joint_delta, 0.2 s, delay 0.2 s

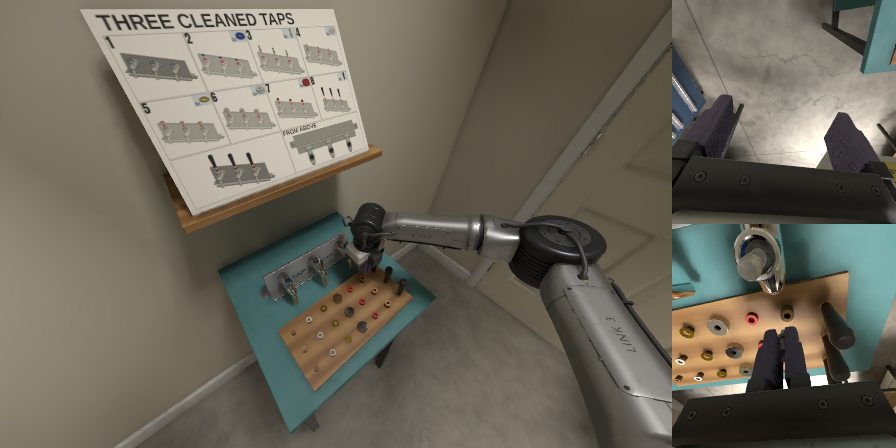R joints 90 40 -101 90 -90 79 -148, 575 -224 889, 0 0 -100, 32 -95 0, 7. L joints -7 122 28 121 127 -89 40, 356 353 1175, 0 0 -100, 0 -100 0, 94. Torso joints 353. Base. Head -19 44. Camera 238 -27 1427, 68 -23 -69, -32 -95 0

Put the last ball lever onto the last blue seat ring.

R524411520488516523575493 L501501501498502498499500 T498 B500500500
